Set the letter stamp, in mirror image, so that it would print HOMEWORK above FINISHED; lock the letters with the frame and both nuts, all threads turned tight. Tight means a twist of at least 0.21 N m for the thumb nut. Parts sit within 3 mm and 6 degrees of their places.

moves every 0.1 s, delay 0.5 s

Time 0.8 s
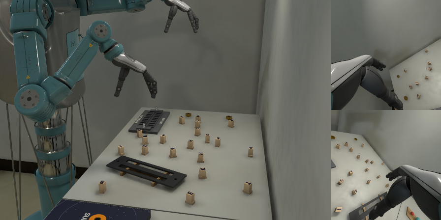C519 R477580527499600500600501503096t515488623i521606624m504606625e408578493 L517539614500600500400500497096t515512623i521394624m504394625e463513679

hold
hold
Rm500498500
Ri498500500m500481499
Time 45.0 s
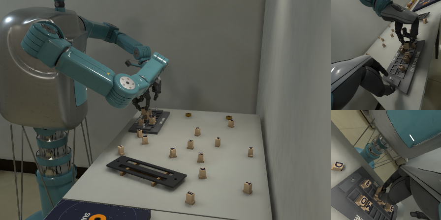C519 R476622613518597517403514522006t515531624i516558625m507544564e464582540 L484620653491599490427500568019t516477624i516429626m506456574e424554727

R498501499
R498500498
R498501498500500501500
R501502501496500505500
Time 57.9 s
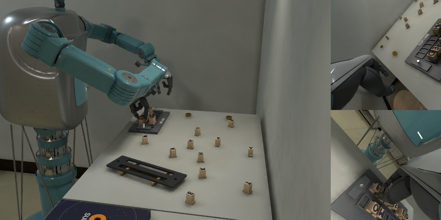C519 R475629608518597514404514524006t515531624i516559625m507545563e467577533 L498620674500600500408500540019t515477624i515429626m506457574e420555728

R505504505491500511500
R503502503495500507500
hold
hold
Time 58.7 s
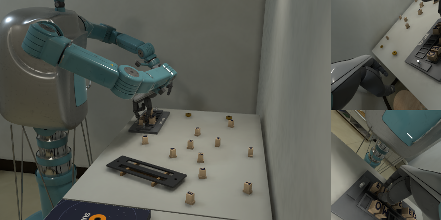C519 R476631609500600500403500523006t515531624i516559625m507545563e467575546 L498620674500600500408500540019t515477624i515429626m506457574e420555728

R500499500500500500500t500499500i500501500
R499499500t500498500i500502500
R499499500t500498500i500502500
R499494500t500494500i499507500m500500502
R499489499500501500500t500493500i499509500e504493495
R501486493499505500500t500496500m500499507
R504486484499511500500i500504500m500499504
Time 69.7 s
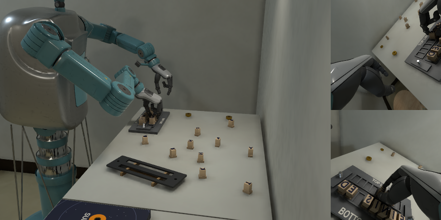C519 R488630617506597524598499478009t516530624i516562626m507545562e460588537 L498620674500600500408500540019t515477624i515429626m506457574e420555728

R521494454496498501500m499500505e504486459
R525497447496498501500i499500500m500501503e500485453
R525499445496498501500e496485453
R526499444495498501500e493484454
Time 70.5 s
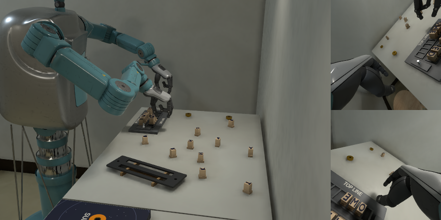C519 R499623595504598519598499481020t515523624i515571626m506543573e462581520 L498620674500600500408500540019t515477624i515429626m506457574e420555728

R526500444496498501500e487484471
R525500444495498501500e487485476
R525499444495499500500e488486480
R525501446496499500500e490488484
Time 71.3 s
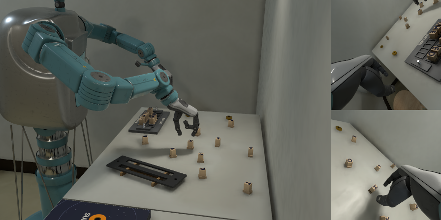C519 R522623546501600505599500487020t515523624i515571626m507543574e453567489 L498620674500600500408500540019t515477624i515429626m506457574e420555728

R501503497
hold
hold
hold
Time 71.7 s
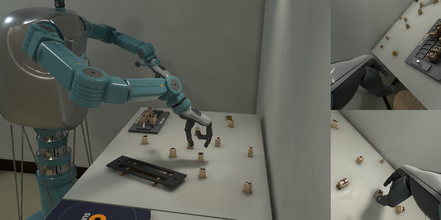C519 R530625527500600500599500489020t515523624i515571626m507543574e450563484 L498620674500600500408500540019t515477624i515429626m506457574e420555728

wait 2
R500500501e496511502
Re493520504
Re492523506
Re493522507
Re493521508
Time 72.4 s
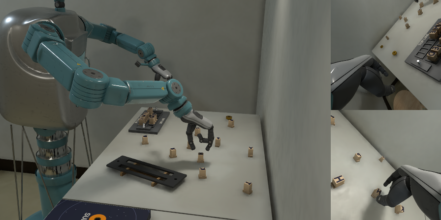C519 R531627526500600500599500489020t515523624i515571626m507543574e450564484 L498620674500600500408500540019t515477624i515429626m506457574e420555728

Re493522509
Re493522511
R500500500e494523513
Re494521513
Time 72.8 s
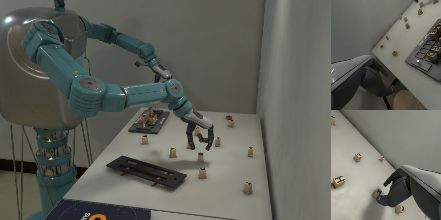C519 R531626526500600500599500489020t515523624i515571626m507543574e447570485 L498620674500600500408500540019t515477624i515429626m506457574e420555728

hold
hold
hold
R501502500i500498500
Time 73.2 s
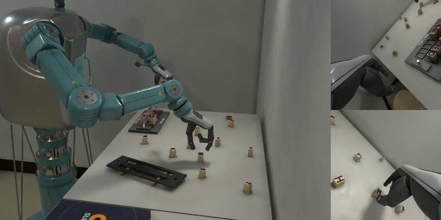C519 R531626526500600500599500489020t515523624i515571626m507543574e444579489 L498620674500600500408500540019t515477624i515429626m506457574e420555728

R502512499t499505500i500494500
R503522499t500505500
R502519500i500494500
R501509501t500504500i500494500
R500502500t500504500i501494500
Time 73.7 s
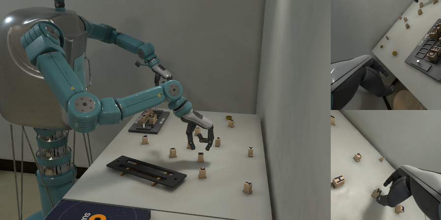C519 R531627526500600500599500489020t515523624i515571626m507543574e443585493 L498620674500600500408500540019t515477624i515429626m506457574e420555728

Rt500504500i501493500
Rt500504500i501493500
R500500500t500502500i500496499
Rt500507498i501492497m500500498
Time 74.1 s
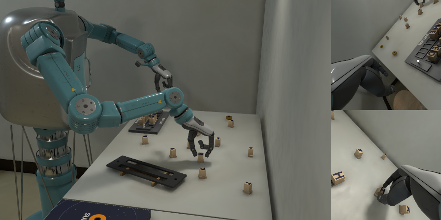C519 R532633526500600500599500489013t515527624i515565626m507543574e442587494 L498620674500600500408500540019t515477624i515429626m506457574e420555728

R500499500t501513496i502488495m500500497
R500493500t501514495i502488495
R499484502t501515495i502487495m500500497
R494474511501500501500t501515496m500500497
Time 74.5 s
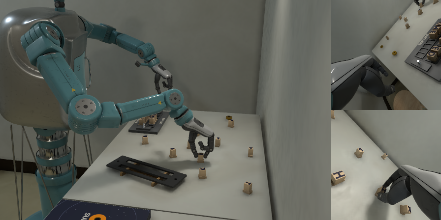C519 R532633526500600500599500489007t515529625i516560626m507543574e442587494 L498620674500600500408500540019t515477624i515429626m506457574e420555728

R487470521502500501500t501514496m500500497
R479476534503501501500i502486495m500500497
R472486545504502502500
R469494551505502503500m500500497
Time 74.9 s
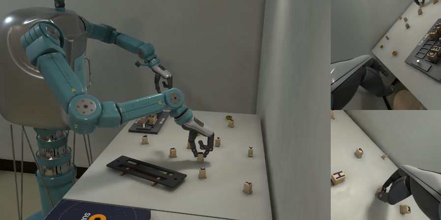C519 R532632526500600500599500489006t515530624i516558625m507544572e442586494 L498620674500600500408500540019t515477624i515429626m506457574e420555728

R468499552505502503500
R468500553504502503500m500500497
R468500553504502503500
R468501553505502503500m500500497
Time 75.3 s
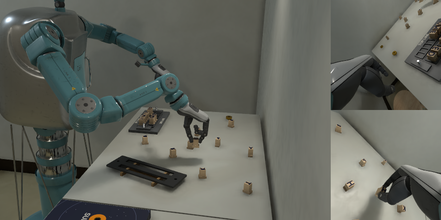C519 R526622534500600503599501488005t515531624i516558625m507544569e443586494 L498620674500600500408500540019t515477624i515429626m506457574e420555728

R468501552505502502500
R468500552505501502500
R468500552505501503500e501511534
R470500549505501502500
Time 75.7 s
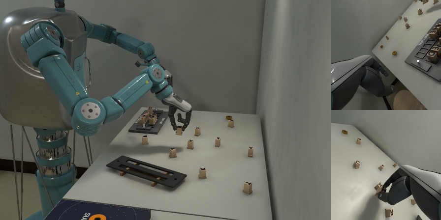C519 R512620557496599509599505485005t515531624i516558625m507544566e444592503 L498620674500600500408500540019t515477624i515429626m506457574e420555728

R474500544504501502500e502505529
R481501531503501502500e506499518
R489502518e504498508
R495502507e501500503
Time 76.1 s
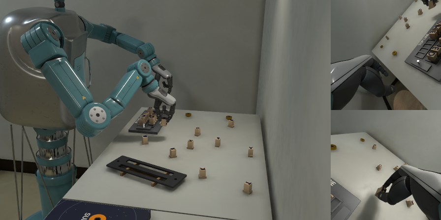C519 R498620579493598516598510483006t515531624i516558625m507544563e443599517 L498620674500600500408500540019t515477624i515429626m506457574e420555728

hold
hold
R501500500
R501502500
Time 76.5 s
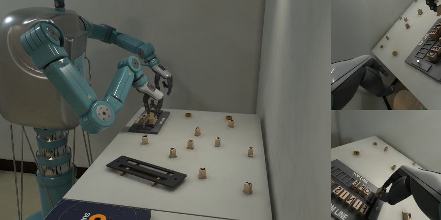C519 R486620598491597522597513482005t515531624i516558625m507544563e445601529 L498620674500600500408500540019t515477624i515429626m506457574e420555728

R500509500501503500500
R500517500501505500500
R500518501
R500514500
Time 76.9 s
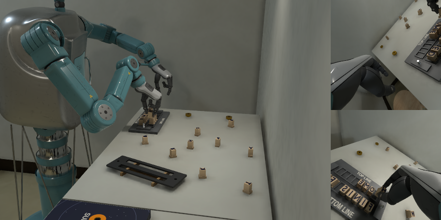C519 R486621600491597523597514482005t515531624i516558625m507544563e445601530 L498620674500600500408500540019t515477624i515429626m506457574e420555728

R500509500
R500506500
R500504499
R501502498
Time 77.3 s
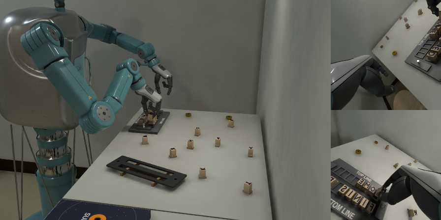C519 R486624600491597524597514478005t515531624i516558625m507544563e443602529 L498620674500600500408500540019t515477624i515429626m506457574e420555728

R502500497
R501500498498500499500
R500501502493500497500
R499503505488500495500
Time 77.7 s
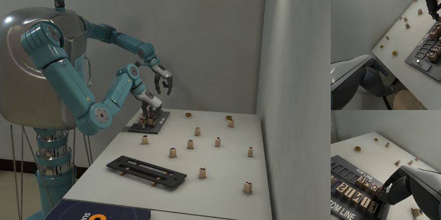C519 R486629600492597524596514478005t515531624i516558625m507544563e441603529 L498620674500600500408500540019t515477624i515429626m506457574e420555728

R498504507485500494500t502514496i502487496m500501500
R497504507485500494500
R498503505490500496500
hold
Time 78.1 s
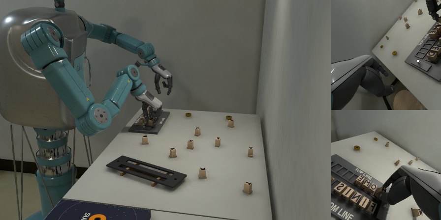C519 R486629599492597523597513478006t515531624i516558625m507544563e441603528 L498620674500600500408500540019t515477624i515429626m506457574e420555728

R500501500
Re503498499
hold
hold
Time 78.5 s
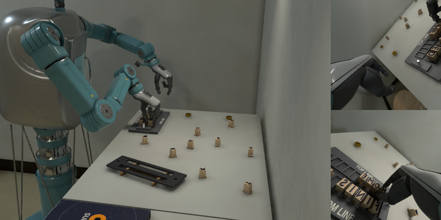C519 R485631601500600504597501476006t515531624i516558626m507545563e444602536 L498620674500600500408500540019t515477624i515429626m506457574e420555728

Rt502511498i502490497
R500501500t501504499i501496499
R500500500t500499500i500501500
R501500500t500499500
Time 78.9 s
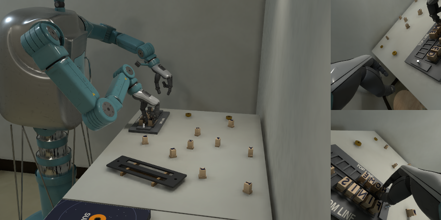C519 R485631601502600500597499476006t515531624i516558626m507545563e445602538 L498620674500600500408500540019t515477624i515429626m506457574e420555728

Rt500498500i499502500
R501499500t500498500i499502500
R501494500t500495500i499507500m500499502
R503489499500501500500t500492500i499510500m500501504
R508486493501503500500t500494500m500499504
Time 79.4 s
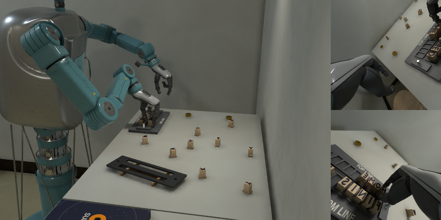C519 R485631601501600500597499476008t515529624i516560626m507545563e445601537 L498620674500600500408500540019t515477624i515429626m506457574e420555728

R514485485502507500500t500498500i500505500m500497505
R523488471503513499500t500501500m499499506
R531493459505518498500
R532497451505521497500m499501504e500498474
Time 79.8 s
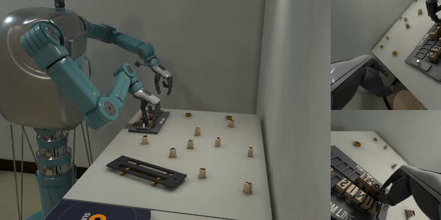C519 R486629601501600500597499476014t515525625i515564626m507544564e446601538 L498620674500600500408500540019t515477624i515429626m506457574e420555728

R528499447505523497500t500501500m500500502e497498473
R522500445505523496500m500500502e493500473
R516501444505523496500e489501473
R510501442504523496500e486502472
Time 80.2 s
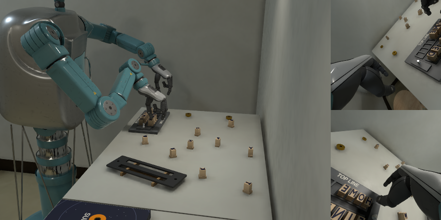C519 R494623592502600504593499462020t515522625i515571626m506543570e447600535 L498620674500600500408500540019t515477624i515429626m506457574e420555728

R505500441504522495500e484502472
R499502441503521495500e480502471
R494503445502520495500m500500501e479501474
R493507459501515496500
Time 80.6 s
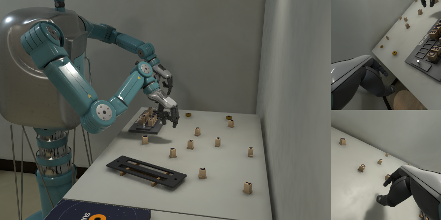C519 R505623570510599510575500434019t515523625i515571626m506543573e446599524 L498620674500600500408500540019t515477624i515429626m506457574e420555728

R495510474501510498500
R497508488
hold
hold
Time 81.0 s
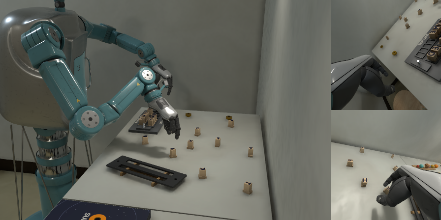C519 R507624545520597512550500413019t515523625i515571626m506543574e439600511 L498620674500600500408500540019t515477624i515429626m506457574e420555728

hold
hold
R504512499t500503500i500494500
R507523498t500506500i500492500
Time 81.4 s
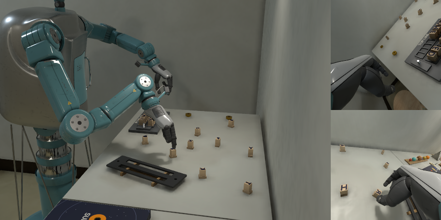C519 R505627535524597511539500408019t515523625i515571626m506543574e433601505 L498620674500600500408500540019t515477624i515429626m506457574e420555728

R505519499i500492499
R503508500t500505500i501492499
R501502500t500505500i501493500
hold
Rt500505500i500495500
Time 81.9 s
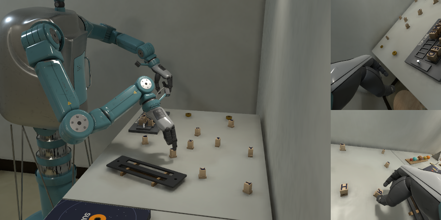C519 R507630535524597510539500408017t515524625i515568626m506543574e432601506 L498620674500600500408500540019t515477624i515429626m506457574e420555728

Rt500504499i500496498
Rt500508497i501491496m500500497
R500499500t501513496i502487495
R500493500t501513496m500500497
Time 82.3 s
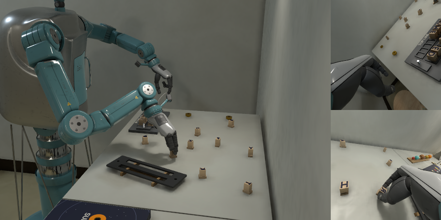C519 R508634534524597510539500408006t515530625i516560626m506543574e431602506 L498620674500600500408500540019t515477624i515429626m506457574e420555728

R500485502499499499500t501514496m500500497
R499476509499494499500m500500497e508494496
R497471518499487499500m500500497
R496476530499477498500
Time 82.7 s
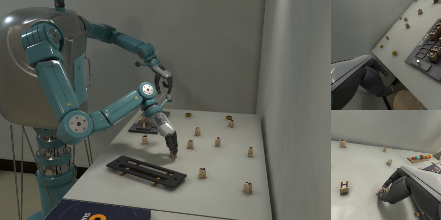C519 R508634534524597510539500408005t515531624i516558625m506543573e431602506 L498620674500600500408500540019t515477624i515429626m506457574e420555728

R494485540499469497500t502513496m500500497
R493493545499465497500
R493497547500464497500e501495491
R494500548501463497500i502487495m500500497e502494491
